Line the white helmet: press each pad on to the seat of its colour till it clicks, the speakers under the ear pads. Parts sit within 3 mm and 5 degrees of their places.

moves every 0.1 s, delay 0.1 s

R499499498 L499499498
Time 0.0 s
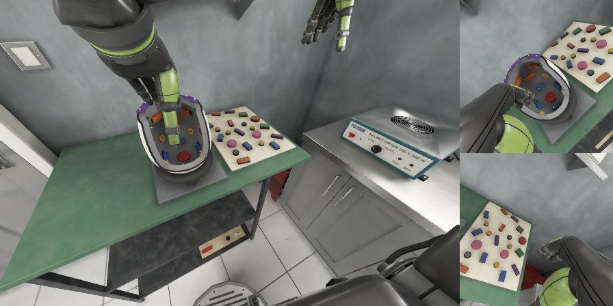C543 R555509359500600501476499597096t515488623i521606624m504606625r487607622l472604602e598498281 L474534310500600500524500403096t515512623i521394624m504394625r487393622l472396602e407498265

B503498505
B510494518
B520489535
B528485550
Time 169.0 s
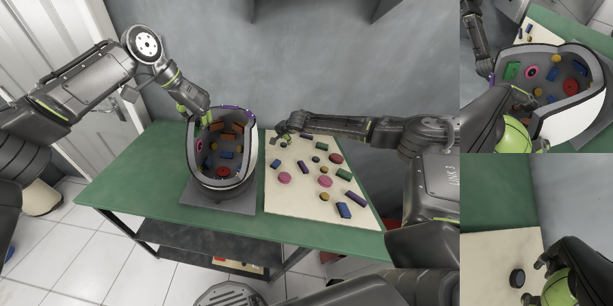C543 R566610397545587522458499591025t515519624i515575626m507544574r490540566l479539560e601545307 L473562354489591541405478523026t514479623i525438625m511438626r490457556l478459551e412538290

hold
hold
hold
R498499498503498495500 Lt510444468m494523487
R497500497505496490500
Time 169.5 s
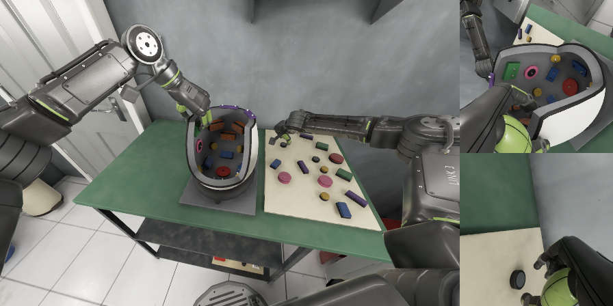C543 R566610397545587522458499591025t515519624i515575626m507544574r490540566l479539560e601545307 L473562354489591541405478523026t514479623i524438625m510438626r490457556l478459551e412538290

R498501497506495487500
R499500497507495487500
R499500498506496489500
R499500498504498492500
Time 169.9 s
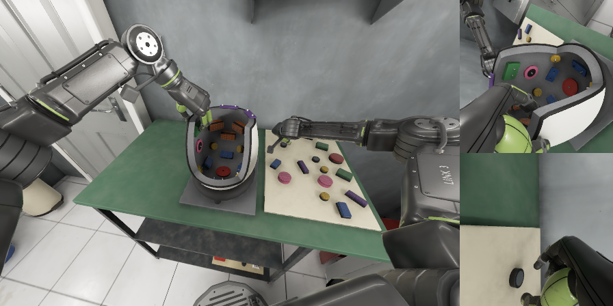C543 R566611397557575533452498588025t515519624i515575626m507544574r490540566l479539560e600546308 L473562354489591541405478524026t514479623i524438625m510438626r490457556l478459551e412537290

R498499498502499496500e496499503
hold
R499498499
hold
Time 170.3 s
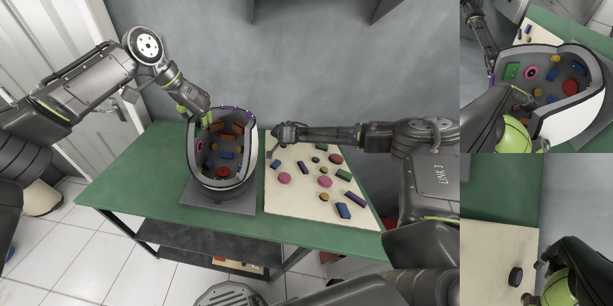C543 R566611397562570537450498587025t515519624i515575626m507544574r490540566l479539560e599547309 L473562354489591541405478524026t514479623i524438625m510438626r490457556l478459551e412538291

Lt510444468i496525489m495524487
hold
R500501499
R501507499
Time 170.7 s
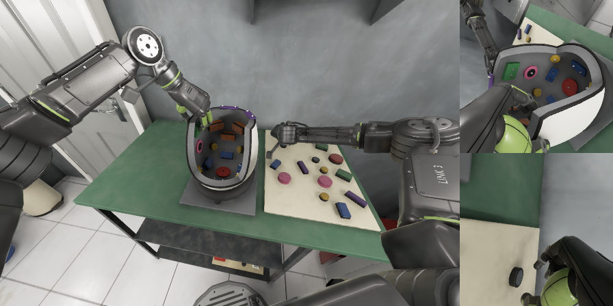C543 R566611397562570536450499587025t515519624i515575626m507544574r490540566l479539560e599547309 L473562354489591541406477524026t513479623i524437625m506437626r490457556l478459551e412538291

R501512499 L500502498
R500512499
R499508498t500502500i500495499 L501502497t511444468m501523488
R499505498t501511498i502486497m500500498r500501498l500500498
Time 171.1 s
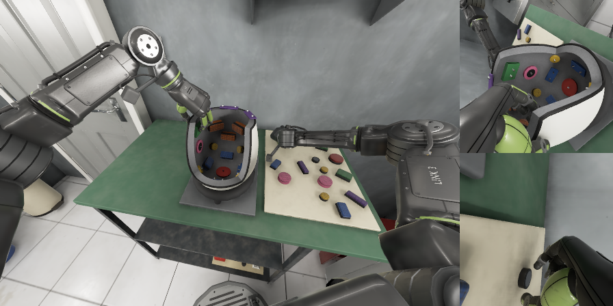C543 R566616398562570536450499587025t515519624i515575626m507544574r490540566l479539560e598549310 L473563354489591541406477524026t513479623i524438625m504438626r490457556l478459551e412538291

R500503499t500505500i500494500m499500500r499500500l500501500
R500501499i500498501l500500501
Rt501510498i501491498r499500500l500500501
Rt504531489i505469487m500500497r500500497l500500498
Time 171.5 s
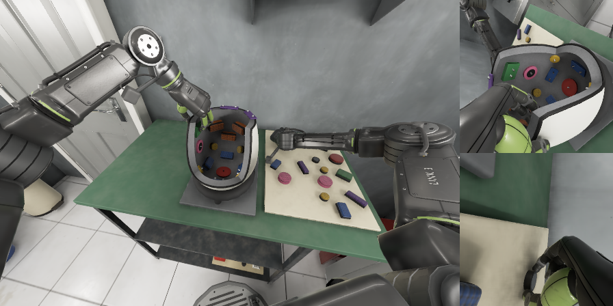C543 R566618398562570537450499587017t515523624i515568625m506544574r490540566l479539559e598550310 L473563354489591541406477524026t513479623i524438625m502438626r490457556l478459551e412538291

Rt506543479i508458476l501500497
Rt506546477i508456474r501500497
Rt507544477i509458475m500500497r500500497l501501497
Rt506542479i508459477m500500497
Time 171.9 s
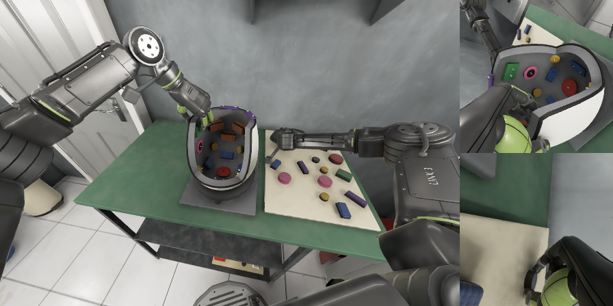C543 R566618397562570536450499587013t515527623i515566624m506544571r490540563l479539557e598550310 L473563354488591541406477524026t513479623i524438625m502438626r490457556l478459551e412538291

R499497499t505535484i506464482m500500497r500500497l500500498
R499494499t503527490i505470488m500500497r500501497l500500498
R500489500t502519494i503477492m500500497l500500498
R500484499t501513497i502484496m500500497r500501497l500501498
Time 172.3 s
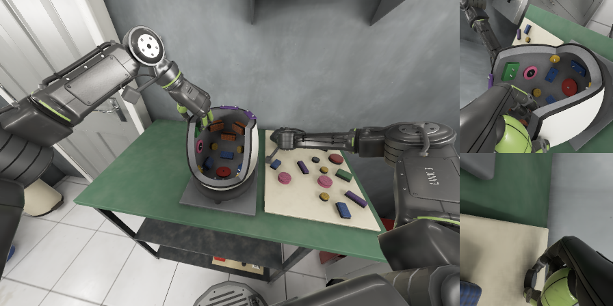C543 R566618397562570536450499587013t515527623i515567625m506544567r490540560l479540554e598550310 L473563354488591541406477524026t513479623i524438625m502438626r490457556l478459551e412538291

R500485499t501513497i503485496m500500497l500501498
Rt501515496i503483495r500501498l500501498
R499497499t502521493i503479492m500501498
Rt504531488i505470487r500501499l500501499
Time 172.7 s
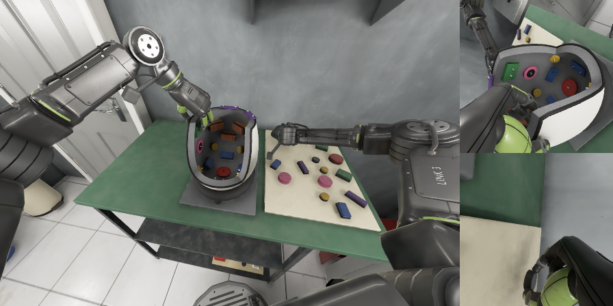C543 R567613398562570536450499587015t515525624i516566625m506544564r490541557l478541552e599548309 L473563354488591541406477524026t513479623i524438625m502438626r490457556l478459551e412538291

Rt504536485i506465483r499502499
R498493498t505540482i508462480
R496482496501499500500t505543480i508459478
R492471493502497500500t505541482i507461480 Lt510444468i496526488m503523487
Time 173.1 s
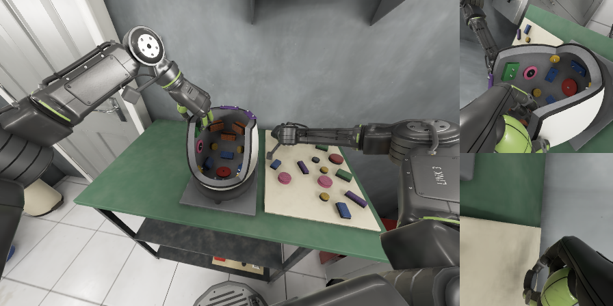C543 R566612397562570536450499587014t515526624i516566624m506545562r490543556l478542551e599548309 L473563354488591541406477524026t513479623i524438625m502438626r490457556l478459551e412538291

R485462489504494500500t504537485i507464483
R477455485506492500500t503531488i505468487
R472450482507490499500t502526491i504473490e506483492
R470449480507489497500t502521494i504478493e503482494
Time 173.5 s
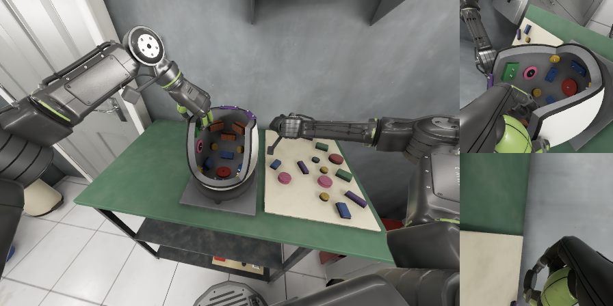C543 R560596394558567546443493582014t515526624i515566625m506545562r489543556l478542551e603543305 L473563354488591541406477524026t513479623i523438625m503438626r490457556l478459551e412538291

R469449479508489496500t501516496i503483495e502484495
R469451478509489495500t501512497i503487496e499485497
R468453477509489493500t501511497i502489497e496484499
R468458477508489491500t501515496i502485496e491483502
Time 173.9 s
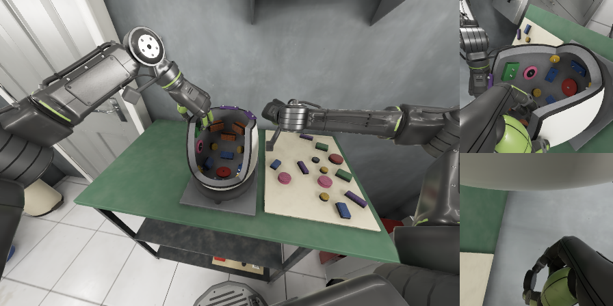C543 R546574385553557563429488570015t515525624i516566625m506545562r489543556l478542551e605536302 L473563354488591541406477524026t513479623i523438625m503438626r490457556l478459551e412538291

R470464479507489488500t502524493i503477492m500500501r500500501l501500501e489482503
R470469478506489484500t504535487i505466485e486481505 Lt509445469
R470475477506488479500t504536486i505466484e483478505
R471479477506487474500t504535486r500500499
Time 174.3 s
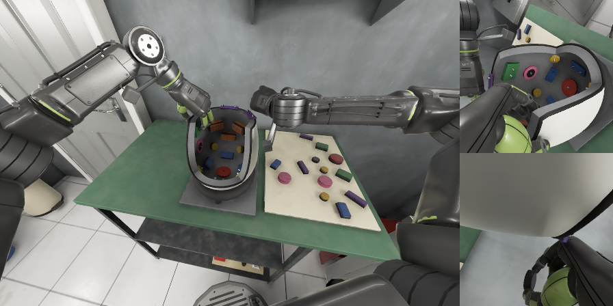C543 R533557376550539577417496556014t515526624i516566625m506545563r490543556l478542551e601528303 L473563354488591541406477524026t513479623i523438625m503438626r490457556l478459551e413538291

R473484477505488470500t504533487i505469486m500500499l500500499
R475489478503489468500t504530489i504471488
R478493480502490468500t503526492i503475491e472474503
R481497481502491467500t503521494i504479493e471473501
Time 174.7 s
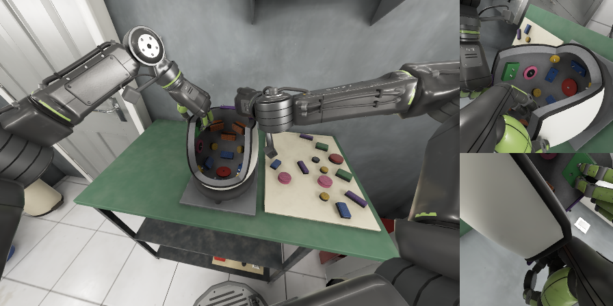C543 R521549367546512588414530541014t515526624i515566625m506545563r490543556l478542551e591517305 L473562354488591541406477524026t513479623i523438625m503438626r490457556l478459551e413538291

R483499483501492467500t502517495i503483495e469476500
R485502484499493467500t501513497i502487497e467478499
R487505485498495467500t501511498i501489497e466480499
R488509486496496467500t501515496i502483495e462482499
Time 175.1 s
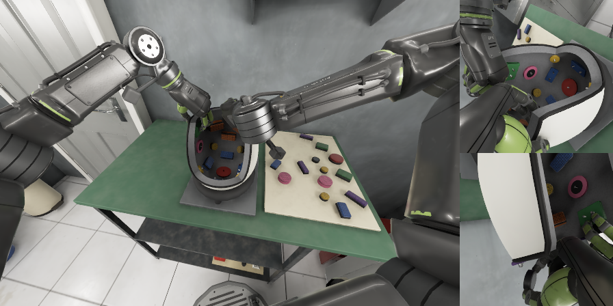C543 R512549360535490593436570532015t516526624i515567625m506545562r490543556l478542551e578506305 L473563354489591541406477524026t513479623i523438625m503438626r490457556l478459551e413538291

R489514486494498467500t501517495i503482494
R489520487491502470500t501519495i503481494
R490528489488507474500t501520495i503480494
R492534491485513480500t502525493i504476492e455522519
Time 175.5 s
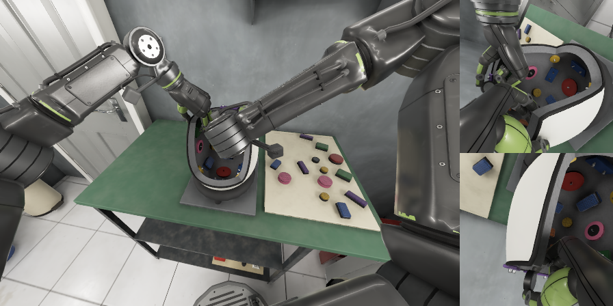C543 R507555355526484595477595522015t515525624i515566625m506545562r490543556l478542551e560499305 L473563354488591541406477524026t513479623i523438625m503438626r490457556l478459551e413538291

R496538491484520487500t502525492i504476491e462537525
R499538491485525492500t502523493i504477492
R501536490487526496500t502519495i503481494
R502531490490525499500t501517496i503483495
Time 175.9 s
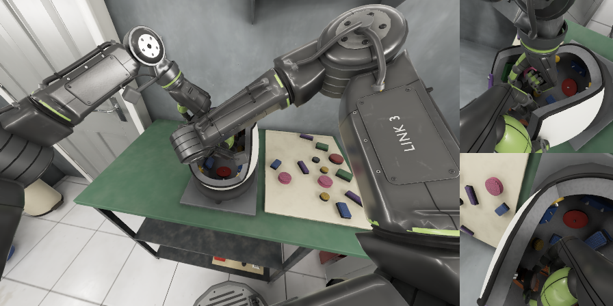C543 R506572351549498587502600501015t515526624i515566625m506545562r490543556l478542551e542511313 L473562354489591541406477524026t513479623i523438625m503438626r490457556l478459551e413538291

R503525491493522501500t501515496i502484495
R505517493496516501500t501514497i502486496
R507510495498510500500t501513497
R506505497499505500500i502487497
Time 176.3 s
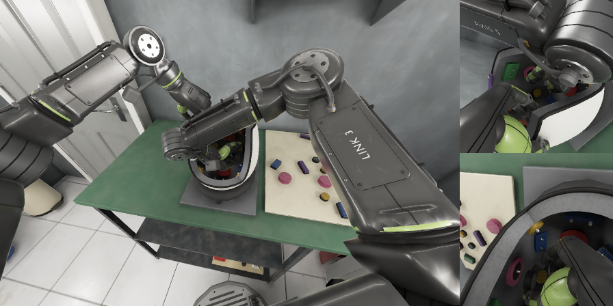C543 R508584347574507567501599489015t515525625i515566625m506545562r490543556l478542551e535522317 L474562354489591541406478524026t513479623i523438625m503438626r490457556l478459551e413538291

Rt501513497
R502499499
Rt501512497i501488496
Rt501510498i501489497
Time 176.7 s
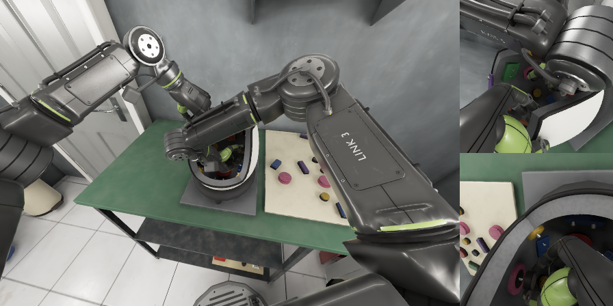C543 R509586346577507563501599487015t515525625i515566626m506545562r490543556l478542551e535523318 L473562354489591541406477524026t513479623i523438625m503438626r490457556l478459551e413538291

Rt500509498i501491497
Rt501511497i502489497
R502499499500501500500t501515496i502485496
Rt501519495i503482495
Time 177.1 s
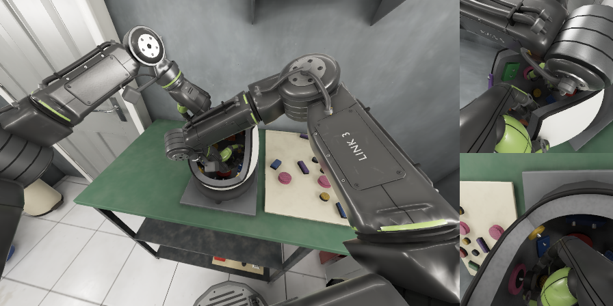C543 R509586346577507563501599488016t515525624i515566625m506545562r490543556l478542551e535523318 L473562354489591541405478524026t513479623i523438625m503438626r490457556l478459551e413538291

Rt502525493i504476492
Ri504476491
Rt502523493i503477492
Rt502519495i503481494
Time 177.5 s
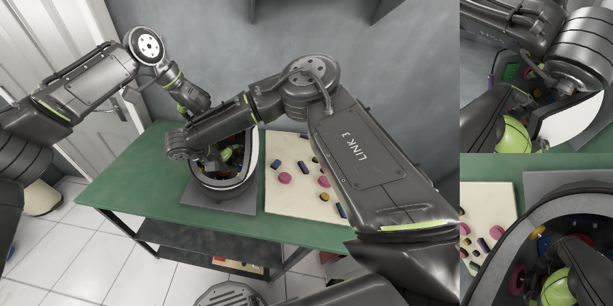C543 R510586346578507562501599487015t515526624i515566625m506545562r490543556l478542551e535523318 L473562354489591541405478524026t513479623i523438625m503438626r490457556l478459551e413538291

R501499500500499501500t501516496i503483495
R502500501500499502500t501515497i503485496
R504499501t501513497i502486496
R504499499i502487496
